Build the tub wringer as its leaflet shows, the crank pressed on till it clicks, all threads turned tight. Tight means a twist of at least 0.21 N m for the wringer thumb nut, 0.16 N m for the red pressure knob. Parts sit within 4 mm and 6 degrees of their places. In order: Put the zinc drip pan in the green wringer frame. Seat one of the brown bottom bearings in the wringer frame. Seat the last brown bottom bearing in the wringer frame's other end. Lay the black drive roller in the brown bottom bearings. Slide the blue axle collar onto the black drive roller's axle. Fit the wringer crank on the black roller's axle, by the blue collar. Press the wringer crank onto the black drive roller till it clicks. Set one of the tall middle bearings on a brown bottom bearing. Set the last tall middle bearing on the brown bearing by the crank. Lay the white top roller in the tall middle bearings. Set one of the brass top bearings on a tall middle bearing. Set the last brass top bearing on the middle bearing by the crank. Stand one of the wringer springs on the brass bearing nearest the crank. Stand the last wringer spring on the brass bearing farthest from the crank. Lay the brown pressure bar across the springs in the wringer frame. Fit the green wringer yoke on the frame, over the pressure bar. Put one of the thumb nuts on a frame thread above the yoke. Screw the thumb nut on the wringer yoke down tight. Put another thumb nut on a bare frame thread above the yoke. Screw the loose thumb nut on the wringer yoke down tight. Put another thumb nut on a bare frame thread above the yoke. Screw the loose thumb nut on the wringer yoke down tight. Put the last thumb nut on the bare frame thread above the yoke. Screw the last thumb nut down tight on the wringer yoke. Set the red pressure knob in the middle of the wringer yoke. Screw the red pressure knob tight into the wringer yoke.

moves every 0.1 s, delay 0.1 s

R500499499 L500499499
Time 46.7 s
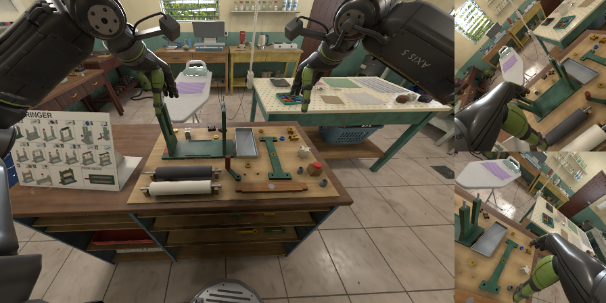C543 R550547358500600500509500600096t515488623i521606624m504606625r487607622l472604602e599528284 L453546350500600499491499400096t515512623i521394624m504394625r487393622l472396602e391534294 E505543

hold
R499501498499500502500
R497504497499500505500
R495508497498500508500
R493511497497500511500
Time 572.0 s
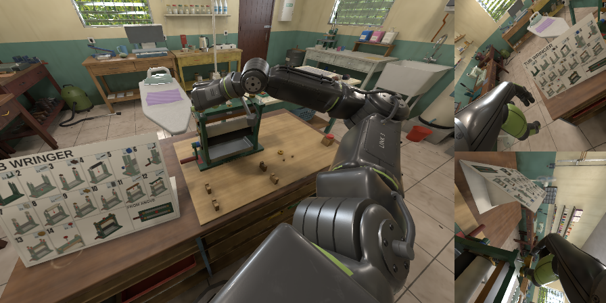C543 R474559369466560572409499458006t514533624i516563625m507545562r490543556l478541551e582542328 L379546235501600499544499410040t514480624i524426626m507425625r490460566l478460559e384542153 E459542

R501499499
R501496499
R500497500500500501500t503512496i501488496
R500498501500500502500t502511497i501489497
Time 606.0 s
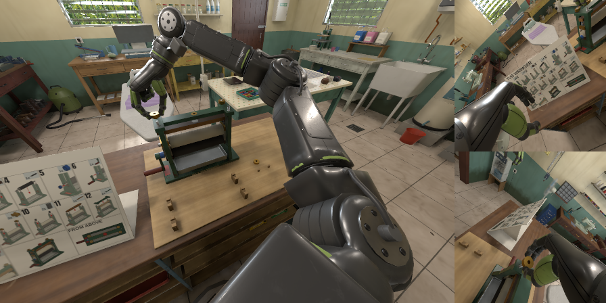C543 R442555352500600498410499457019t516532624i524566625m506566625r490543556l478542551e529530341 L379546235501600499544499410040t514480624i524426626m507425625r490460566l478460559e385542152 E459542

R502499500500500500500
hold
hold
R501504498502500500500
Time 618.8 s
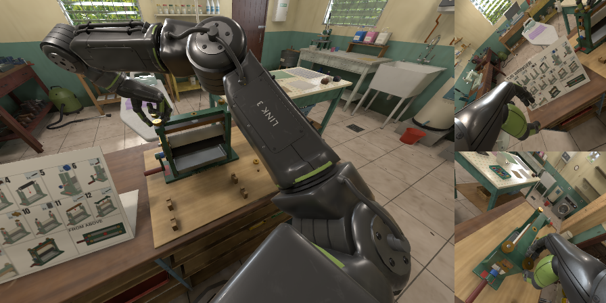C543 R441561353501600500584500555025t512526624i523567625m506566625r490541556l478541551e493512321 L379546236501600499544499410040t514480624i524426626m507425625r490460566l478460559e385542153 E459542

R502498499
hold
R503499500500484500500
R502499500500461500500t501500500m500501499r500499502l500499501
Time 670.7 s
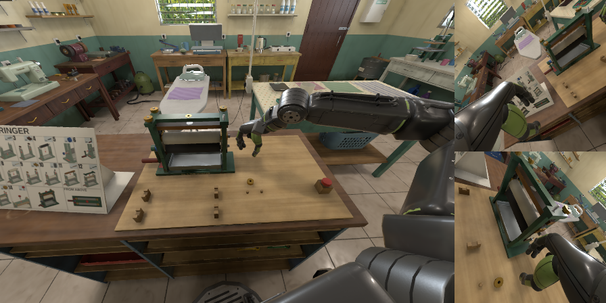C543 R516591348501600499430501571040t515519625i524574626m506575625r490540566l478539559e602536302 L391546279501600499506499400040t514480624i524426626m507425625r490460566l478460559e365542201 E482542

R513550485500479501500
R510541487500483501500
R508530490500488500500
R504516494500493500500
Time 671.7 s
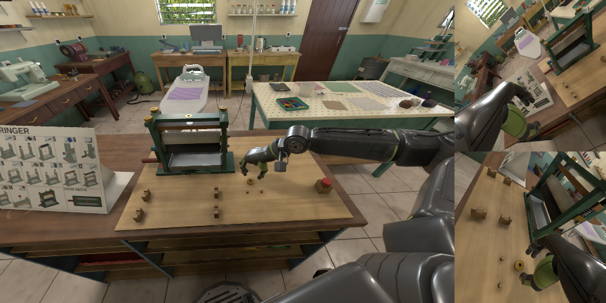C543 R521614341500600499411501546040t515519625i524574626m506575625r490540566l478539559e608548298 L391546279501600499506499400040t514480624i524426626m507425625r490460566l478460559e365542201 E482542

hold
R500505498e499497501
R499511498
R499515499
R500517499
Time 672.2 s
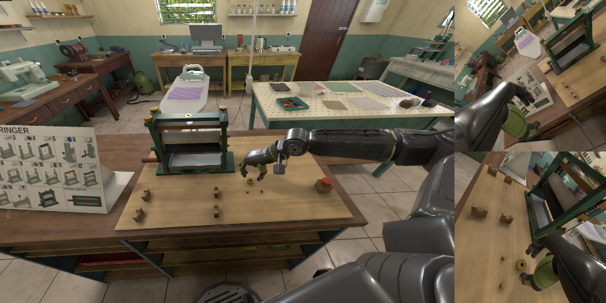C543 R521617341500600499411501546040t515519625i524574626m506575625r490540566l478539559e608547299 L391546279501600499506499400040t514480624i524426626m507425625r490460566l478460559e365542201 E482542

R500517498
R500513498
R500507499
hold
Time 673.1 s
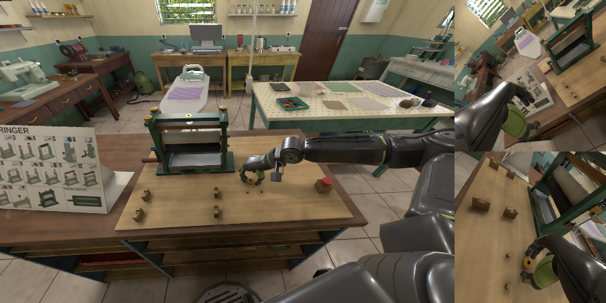C543 R521624341500600499411501546032t515524625i524570626m506571625r490540566l478539559e606549300 L391546279501600499506499400040t514480624i524426626m507425625r490460566l478460559e365542201 E482542

Ri500496500m500496500r500500501
Rt500497501i500501500m500501501l500500501
Rt502514495i499495498m500496498r500501498l500500499
Rt503526490i498488496m500489495r500500497l500500497
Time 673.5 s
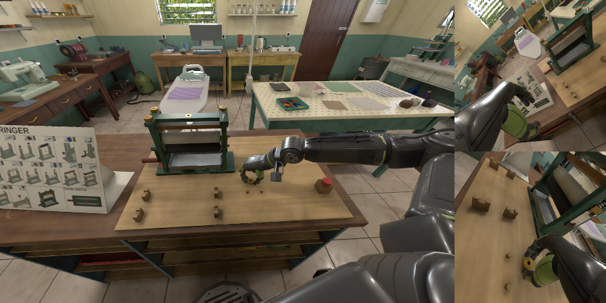C543 R521623341500600499411501546024t515528624i524566625m506568625r490540566l479539559e606549300 L391546279501600499506499400040t514480624i524426626m507425625r490460566l478460559e365542201 E482542

Rt503531487i498483495m500484494r500500497
Ri498482494m499483493r500500497l501500497
Rr500500497
Rt502528488i498485495m499485494r500500497l501501498
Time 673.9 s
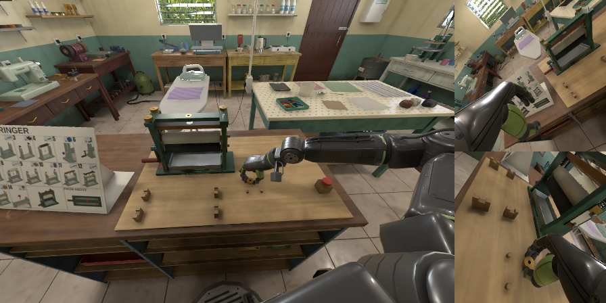C543 R521624341500600499411501546018t516532623i524564625m506566624r490540563l479539556e606549300 L391546279501600499506499400040t514480624i524426626m507425625r490460566l478460559e365542201 E482542

Rt502525490i498487496m501488495r500500497l500500498
Rt501518494i498491497m501491497l500500498
Rt501513496i499493498m501493498r500501497l500500498
Rt500512496i499494498m500494498l500501498
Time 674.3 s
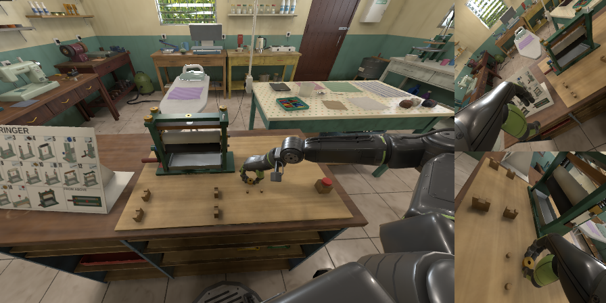C543 R521624341500600499411501546018t515532623i524564625m506566624r490540559l479540554e606549300 L391546279501600499506499400040t514480624i524426626m507425625r490460566l478460559e365542201 E482542

R500497499t500511497i499495499
R500489499500499500500m500494498r499501499l500501499
R500478500l500501499
R497465503500496500500r500501499
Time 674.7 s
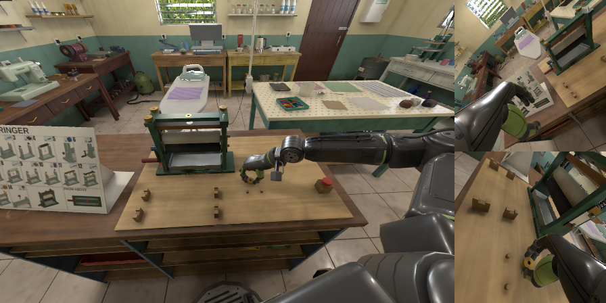C543 R520622341500600499411501546020t515531624i524565625m506566625r490541557l479541552e606548300 L391546279501600499506499400040t514480624i524426626m507425625r490460566l478460559e365542201 E482542

R493456505500494500500
R490450506500492500500e495483504
R490448507500491500500t501512496r499501499
R490447508500490500500
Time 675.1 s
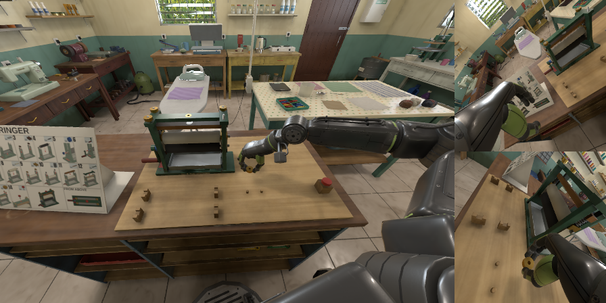C543 R518605343500600499408501539020t515531624i523565625m506566625r490542556l478541551e606544300 L391546279501600499506499400040t514480624i524426626m507425625r490460566l478460559e365542201 E482542

R490448508499490500500
R490448508500491500500
R490447507500491500500t501513496i499493498m500493498e483479510
R489447507500491500500t501514496e480477511
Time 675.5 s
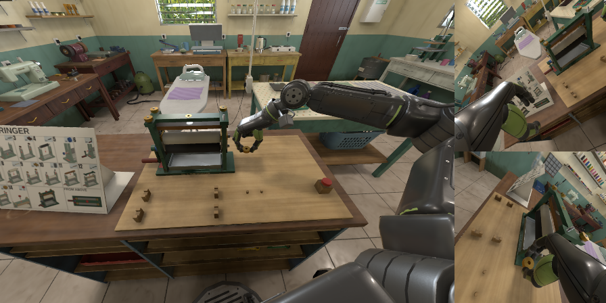C543 R513583347500600499403501525019t515531623i523565625m506566625r489543556l478542551e601537304 L391546279501600499506499400040t514480624i524426626m507425625r490460566l478460559e365542201 E482542

R488448508500491500500e477479512
R485451511500490500500m500493497e472480514
R481455515500489500500t500513496e465482517
R472467521500490500500e456484520
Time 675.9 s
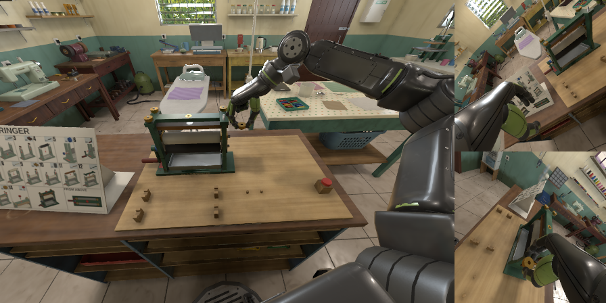C543 R508561351500600499401500511019t515531623i524565625m506566625r489543556l478542551e591528309 L391546279501600499506499400040t514480624i524426626m507425625r490460566l478460559e365542201 E482542

R467484524499491500500e452491521
R474499519500493501500t501516495i499492497m500492497e464498516
R485507512t501518494i499491497m500491497
R496506505
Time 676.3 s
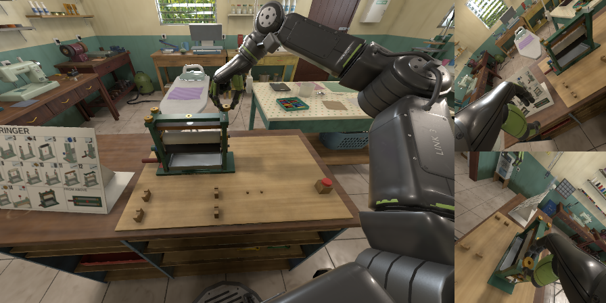C543 R496553360500600498400500497019t515531623i524564625m506566625r489543556l478542551e573524317 L391546279501600499506499400040t514480624i524426626m507425625r490460566l478460559e365542200 E482542

R501502500500500500500t502520493i498490497m500489496
hold
Rt501513496i499493498m500492497r500501500
R501500500501500500500m500493498
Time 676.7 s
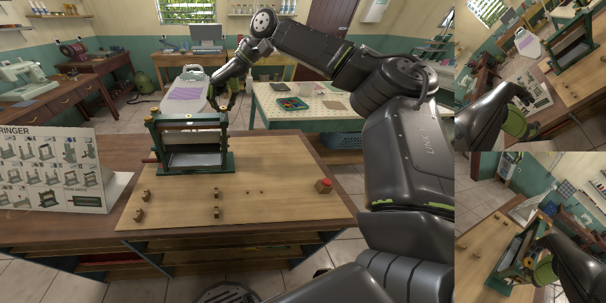C543 R494555362500600498400500496019t515531623i524564625m506566625r489543556l478542551e571525318 L391546279501600499506499400040t514480624i524426626m507425625r490460566l478460559e365542200 E482542

R502504499
R503507498502499501500t501513497i499494499
R503508498
R502508499
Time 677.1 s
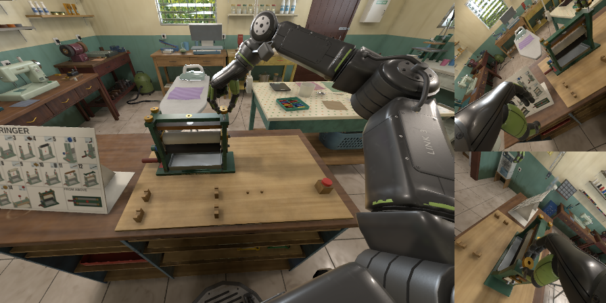C543 R494556362500600500400500496019t515531624i524564625m506566625r490543556l478542551e573526318 L391546279501600499506499400040t514480624i524426626m507425625r490460566l478460559e365542200 E482542

Rt501511496
R501501499t501510497i498495498m500494498
Rt501509497m500495498
Rt501509498i499496499
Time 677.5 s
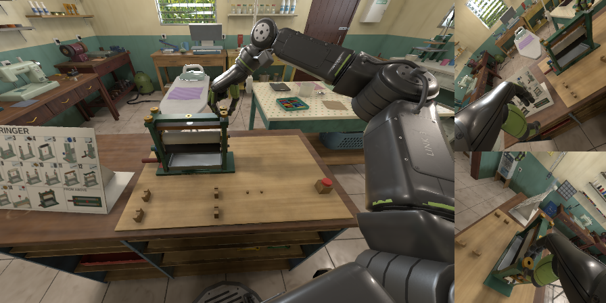C543 R494559362499600500400499495019t515530624i524564625m506566625r490543556l478542551e574527318 L391546279501600499506499400040t514480624i524426626m507425625r490460566l478460559e365542200 E482542

Rt501510497
Rt501512497i499495499m500494498
Ri499494498
R502499499
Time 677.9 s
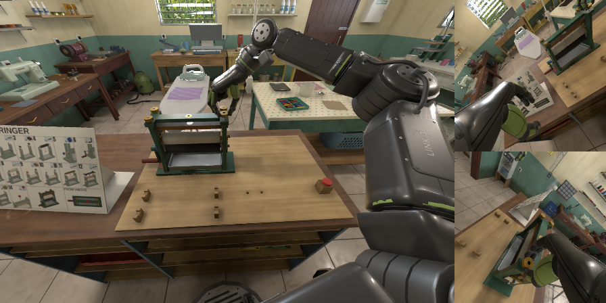C543 R494559362499600500400499495020t515530624i524564625m506566625r490543556l478542551e574527318 L391546279501600499506499400040t514480624i524426626m507425625r490460566l478460559e365542200 E482542

hold
hold
R501501499499500499500t501513496
R501503499t501514496i499494498m500493497
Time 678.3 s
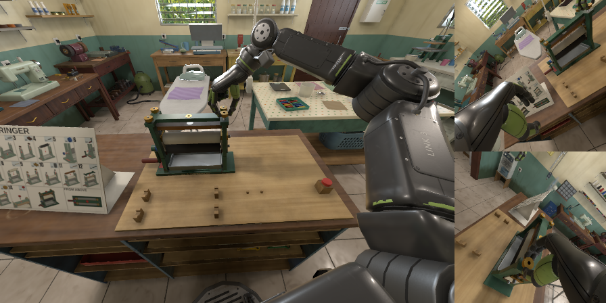C543 R495559362499600500400499495019t515530624i524564625m506566625r490543556l478542551e574527318 L391546279501600499506499400040t514480624i524426626m507425625r490460566l478460559e365542200 E482542

R501504499499500499500i499493498
R501502499500503500500
R501500499500521500500t502515495m500492497
R501499498500539499500t502517495i499493498e519482484
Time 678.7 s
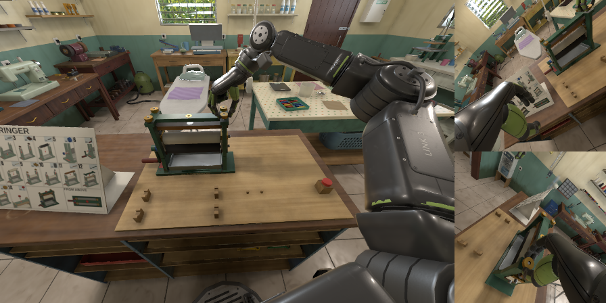C543 R495560362500600499400500497019t515531624i524564625m506566624r490543556l478542551e574527318 L391546279501600499506499400040t514480624i524426626m507425625r490460566l478460559e365542200 E482542

R501499498500547500500m500491497
R500499498500547500500t503519494i498491498m500490497
R500499498500547500500t503518494i498491497e496468485
R499499498500547499500t503517494
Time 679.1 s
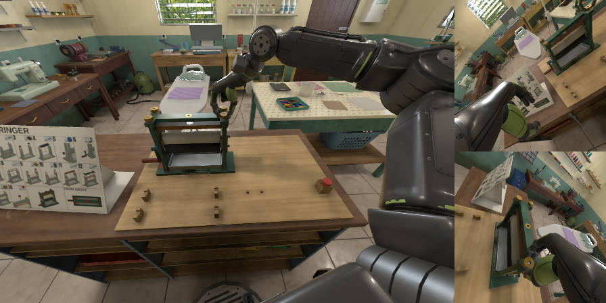C543 R494560362501600499417501556019t515531624i524564625m506567625r490543556l478542551e580518312 L391546279501600499506499400040t514480624i524426626m507425625r490460566l478460559e365542200 E482542

R499499499500548499500t503516495
R500500499500551499500i499492498m499491497
R500500499500555499500
R500500500500558499500
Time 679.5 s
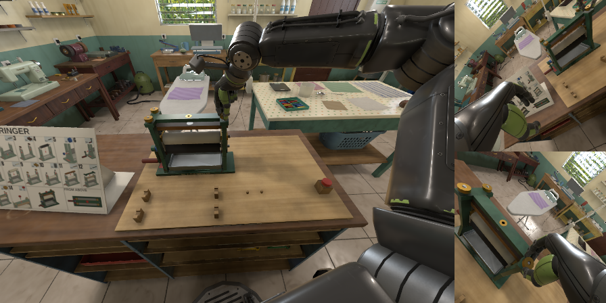C543 R494561362500600498475502597019t515531624i524564625m506566625r490543556l478542551e570505307 L391546279501600499506499400040t514480624i524426626m507425625r490460566l478460559e365542200 E482542

R500500500500559499500t502515495e443492504
R500500500500558498500e444505509
R501500501500558499500i498493498m500492497
R501500501499558499500
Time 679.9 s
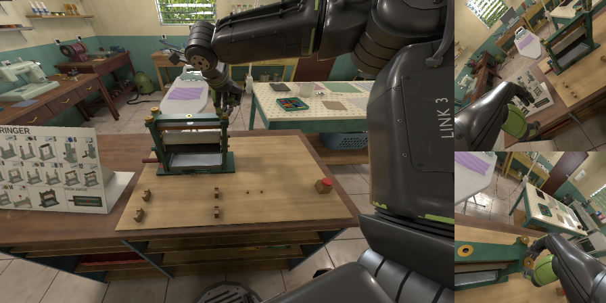C543 R494560363500600499557501582019t515531624i524564625m506566625r490543556l478542551e549501309 L391546279501600499506499400040t514480624i524426626m507425625r490460566l478460559e365542201 E482542

R501501500499556499500t502513496i499495498m500494498e447520506
R501500499499539499500t501506498i500498499m500497499
R501500499500516499500t500499500i501501500m500501500
R501500499500503500500t500497500i500502500m500502500
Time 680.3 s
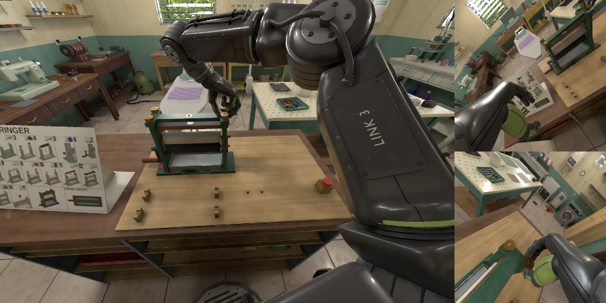C543 R494560363501600499598500522020t515531624i523564625m506566625r490543556l478542551e530508311 L391546279501600499506499400040t514480624i524426626m507425625r490460566l478460559e365542201 E482542

Rt501496500i500504500m500504500
hold
Rt500497500m500501500
Ri500502500r500500503l500499501
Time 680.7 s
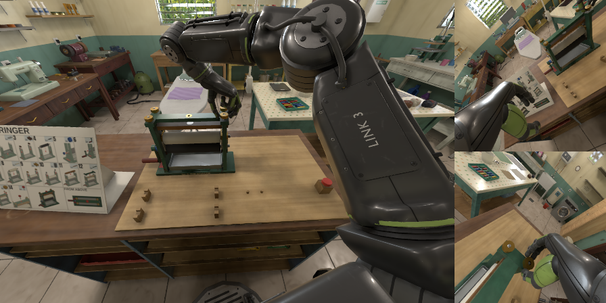C543 R494560363501600499598499519027t515526624i524568625m506570625r490543556l478542551e528508311 L391546279501600499506499400040t514480624i524426626m507425625r490460566l478460559e365542201 E482542

R502499498500499500500r500498506l501498505
R503499498500480500500t500499500r501496505l500499504
R503499498500457501500r500498505l500499503
R503499497500444501500m501500500r500501503l500500502e550482494
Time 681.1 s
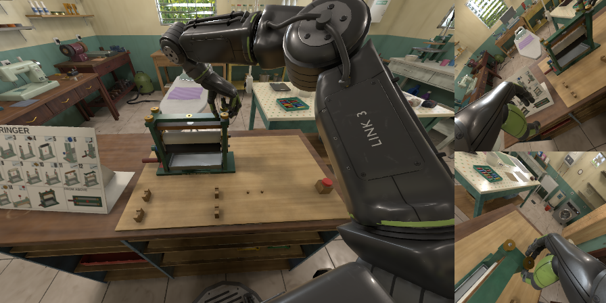C543 R494561363501600499595499530030t515525624i524569625m506570625r490541561l478540555e532506311 L391546279501600499506499400040t514480624i524426626m507425625r490460566l478460559e366542200 E482542

R503499497500441501500i500500501r500501503
R502498498500440501500r500500502l501500502e557499497
R502499499500440501500
R502499499500442501500r500499501l500500502
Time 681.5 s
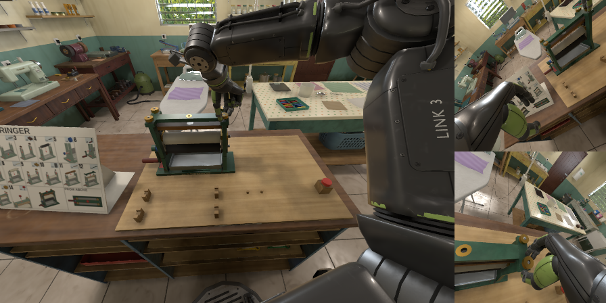C543 R494561362501600498539501592030t515524624i524570626m507570625r490541565l478540557e555502309 L391546279501600499506499400040t514480624i524426626m507425625r490460566l478460559e365542201 E482542

R502499499500443501500l500500502e548525503
R502499500500446501500r500500501
R502499500500450501500
R502499501500453501500e518541514
